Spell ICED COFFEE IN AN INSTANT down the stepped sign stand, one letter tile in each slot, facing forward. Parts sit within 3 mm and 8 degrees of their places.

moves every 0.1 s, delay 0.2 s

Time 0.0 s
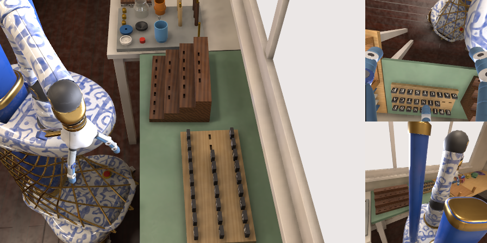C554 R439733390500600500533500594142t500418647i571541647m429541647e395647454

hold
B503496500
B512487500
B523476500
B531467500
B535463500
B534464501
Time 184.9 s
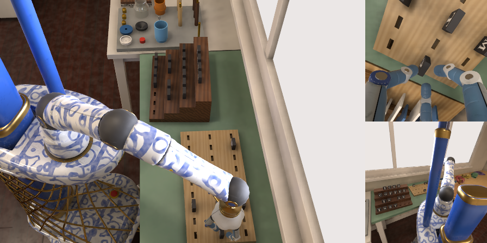C554 R537786356500600500600500505030t500477647i520512646m480512647e469689380

R500504501
R501510501
R501514500
R500515500500501500500t500503500i498499500m503498500
R499513500t500505500i497498500m505497500
R500509500t500505500i497498500
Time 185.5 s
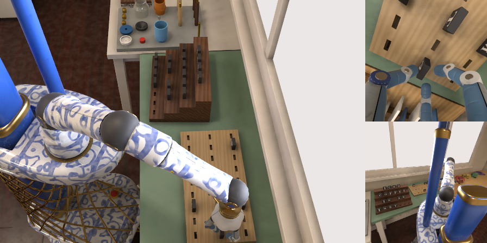C554 R537789356500600500600500505030t500477647i520512646m480512647e470690379

R500504500t500505500i496498500m505497499
Rt500505500i496498500m505497499
Rt500505500i496498500m505497500
R500500500t500499500i496497500m500499500
Rt500499499i496497500m499500500
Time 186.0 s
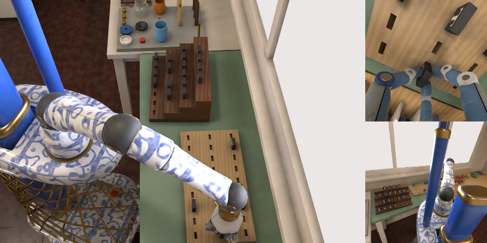C554 R537793356500600500600500505019t500483647i516510646m486508647e471692379

Ri496496500
R500499500i496496500
R500493500i499499499m501499499
R499485501t500506498i495496497m507496497
R498475506t500511495i490494493m512493493
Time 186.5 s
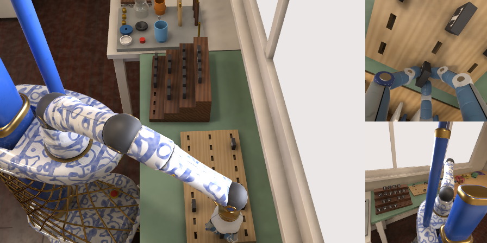C554 R537793356500600500600500505016t500481647i511507647m486508647e471692379

R495468513t500514494i486491491m514491492
R490470527i489491492m509492494
R484478539t500513494i493491494m506493496
R481487548t500512494i491492493m509493494
R480492552501501502500
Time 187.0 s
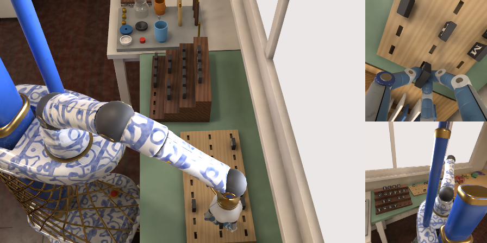C554 R535781362500600500600500505007t500483646i506506644m493506644e466682383

R479496554
R479497554e489480521
R478497554e489482521
R479496554501501502500e491484522
R479496555
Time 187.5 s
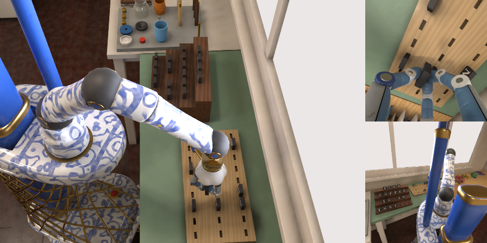C554 R525777388499600500600501504007t500483646i505506644m493506644e460668395

R479497555
R478497554500500502500
R479497554
R479497554501501502500
R479496554501501502500
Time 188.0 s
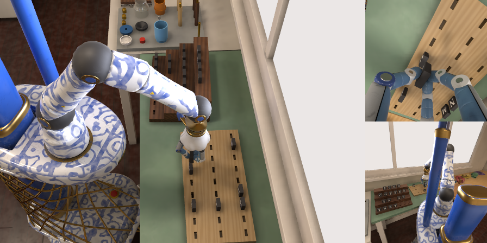C554 R514776416498600499600502503007t500483646i505506644m493506644e455660408

R479496554
R479497554
R479497554501501502500
R479497553
R478497554
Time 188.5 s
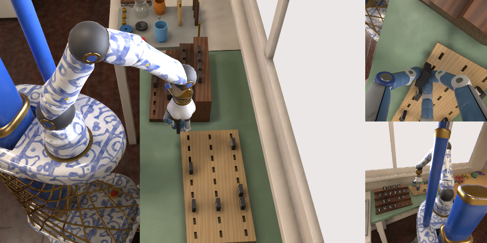C554 R503774444496600500600504502007t500483646i505506644m493506644e451657420

R478497554500500501500
R478497554500501502500
R479498554
R479501553
R480506550e511510521
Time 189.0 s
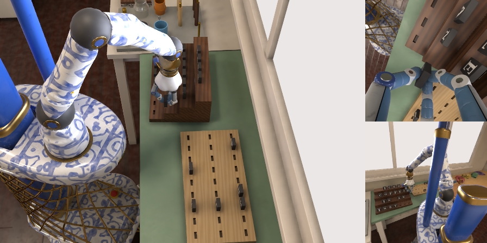C554 R492773472493600499600507501007t500483646i505506644m493506644e452657431

R482514543
R487520533501500501500
R491526520
R496528509
R499523502
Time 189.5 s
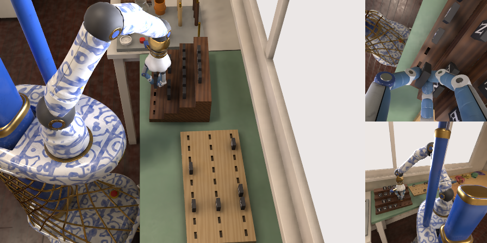C554 R482778496492600499600508500007t500483646i505506644m493506644e457662443

R499514500
R500506499500500499500
R500502499
hold
hold
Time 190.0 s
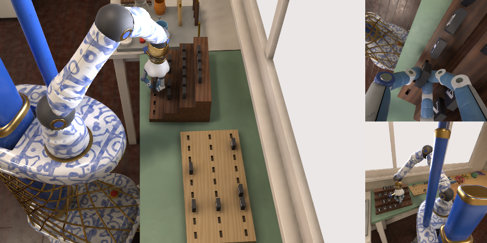C554 R481788498492600500600508500007t500483646i505506644m493506644e462667448

hold
R500502501
R500505501500500501500
R500506500
R500505499
R499505500
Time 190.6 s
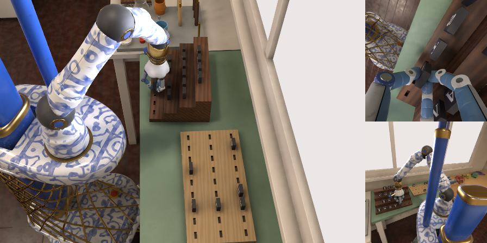C554 R481789499491600500600509500007t500483646i505506644m493506644e463668449

R499506500
R500506500
R500506499
R500505500
R500503500
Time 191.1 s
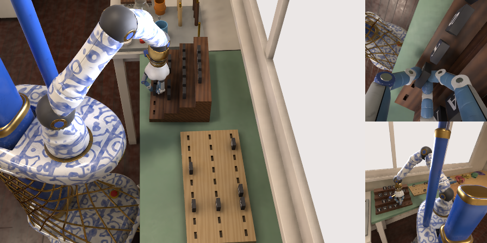C554 R481792499491600500600509500007t500483646i505506644m493507644e464669450

hold
hold
R500500500t500509496i493493495m507494496
R500501500t500504498i497497498m503498498
Rt500499500i501500500m499500500
Rt500499500i501501500m499501500
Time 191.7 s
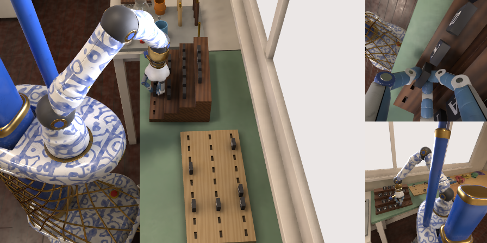C554 R481793499491600500600509500007t500483646i505506644m493507644e465670450

Rt500498500i502501500m498501500
R500499500t500498500i502501500m498501500
R500492500t500495499i506503500m494503500
R500483499t500495500i510504501m491503502
R502472497t500497500i510503502m491503502
R504465494t500500501i508502502m493502502
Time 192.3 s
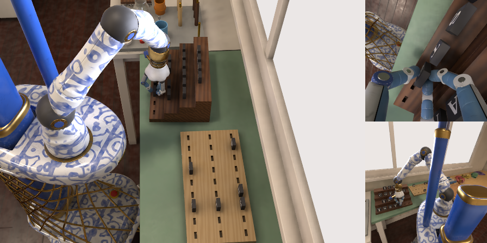C554 R481792499491600500600509500014t500479646i509508644m490508644e464670450

R509463487
R514467480500500500500
R520474472
R525480465500499500500m499500501
R529487458
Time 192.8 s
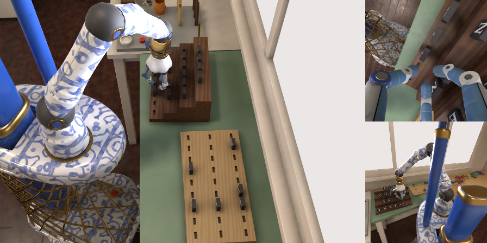C554 R485776493492600500600508500029t500477647i519512646m481511646e457661441

R532492454500499499500i501500500
R534497452
R534500452499500499500
R534503451499500498500e510505478
R534504451e511507478
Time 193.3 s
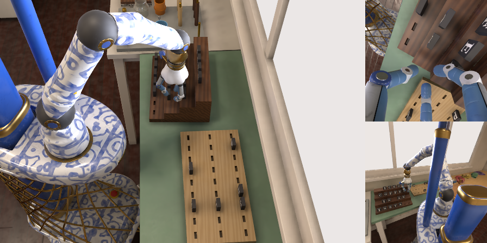C554 R500770472493600501600507502030t500477647i520512646m480512647e455659430

R534504451500499498500
R533505452
R534505452499499498500
R533505452499499498500
R533504452
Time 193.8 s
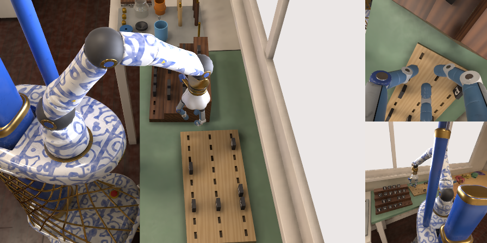C554 R517772447495600501600505503030t500477647i520512646m480512647e461663419

R533504452500500498500
R533505452500499497500
R533505452
R534505452
R534505452499500498500
